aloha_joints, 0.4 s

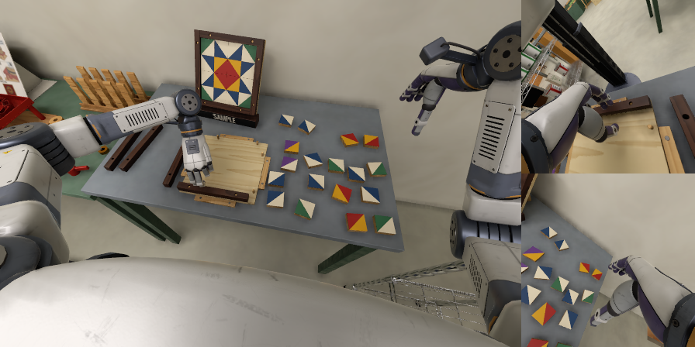R joints 47 28 -12 114 33 -115 23, 556 -261 1105, 0 0 -100, 100 0 0, 96, tips 15 -12 123, 21 106 124, 4 106 125, -13 107 122, -28 104 102. L joints 62 51 -77 90 106 -99 -121, 428 272 872, -1 -3 -100, 93 36 -2, 38, tips 15 -21 124, 24 -74 125, 7 -73 125, -10 -40 66, -21 -39 59. Torso joints 728. Base. Head 11 57. Camera 119 13 1426, 53 10 -84, 19 -98 0
[1.079, 0.899, -1.351, 1.568, 1.843, -1.733, -2.120, 0.39, 0.015, -0.021, 0.124, 0.024, -0.074, 0.125, 0.007, -0.073, 0.125, -0.010, -0.040, 0.066, -0.021, -0.039, 0.059, 0.818, 0.497, -0.205, 1.995, 0.578, -2.007, 0.408, 1.00, 0.015, -0.012, 0.123, 0.021, 0.106, 0.124, 0.004, 0.106, 0.125, -0.013, 0.107, 0.122, -0.028, 0.104, 0.102, 0.728, 0.000, 0.000, 0.000, 0.189, 0.997]

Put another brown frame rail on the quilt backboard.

[1.082, 0.957, -1.323, 1.413, 1.918, -1.662, -2.052, 0.40, 0.015, -0.020, 0.124, 0.024, -0.074, 0.125, 0.007, -0.073, 0.125, -0.010, -0.040, 0.066, -0.021, -0.039, 0.058, 0.820, 0.497, -0.205, 1.995, 0.578, -2.009, 0.408, 1.00, 0.015, -0.012, 0.123, 0.021, 0.106, 0.124, 0.004, 0.106, 0.125, -0.013, 0.107, 0.122, -0.028, 0.104, 0.102, 0.728, 0.000, 0.000, 0.000, 0.189, 0.997]
